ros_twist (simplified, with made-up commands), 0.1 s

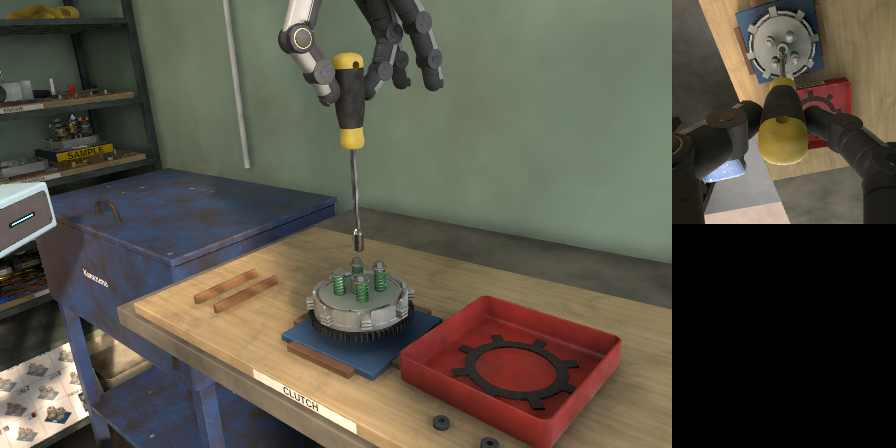R 703 0 335, 0 0 -100, 83 56 0, 26, tips 0 -27 176, 30 95 176, 0 23 178, -30 94 177. Camera 723 -590 371, -7 94 -32, 100 5 -7

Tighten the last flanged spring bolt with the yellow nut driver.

twist: {linear: {x: 0.010, y: -0.003, z: -0.003}, angular: {x: 0.00, y: 0.00, z: 1.53}}
gripper: {position: 0.011}
thumb: {thumb_x: 0.000, thumb_y: 0.000, thumb_z: 0.000}
index: {index_x: 0.000, index_y: 0.000, index_z: 0.000}
middle: {middle_x: 0.000, middle_y: 0.000, middle_z: 0.000}
ring: {ring_x: 0.000, ring_y: 0.000, ring_z: 0.000}
